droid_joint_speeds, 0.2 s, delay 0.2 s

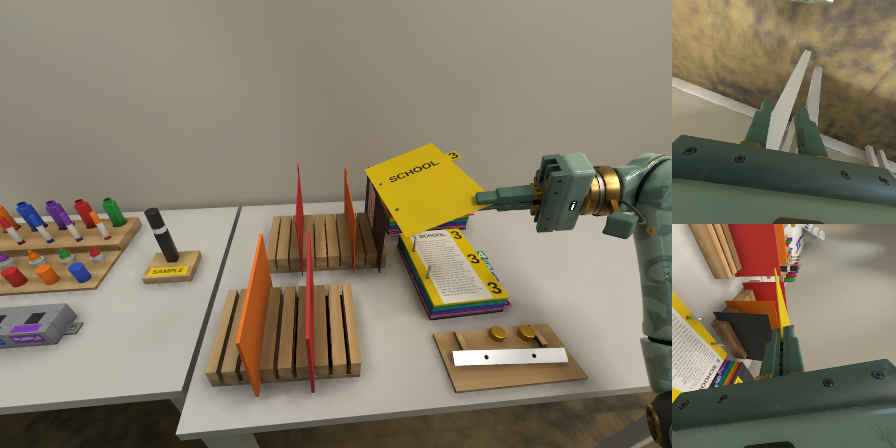R joints 32 38 21 102 140 -111 71, 497 -325 1090, 41 87 -25, -6 30 95, 1. L joints -16 6 -13 119 38 -95 39, 294 149 662, 19 -22 -96, 8 97 -21, 28. Torso joints 287. Base. Head -12 37. Camera 171 -19 1336, 78 -17 -61, -21 -98 0

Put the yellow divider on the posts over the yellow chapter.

[-0.37, -0.14, 0.37, -0.42, 0.19, -0.23, -0.36, 1.00, 0.00, 0.00, 0.00, 0.01, 0.00, -0.01, 0.00, 0.74, -0.002, 0.000, 0.000, 0.00, 0.00, 0.00]
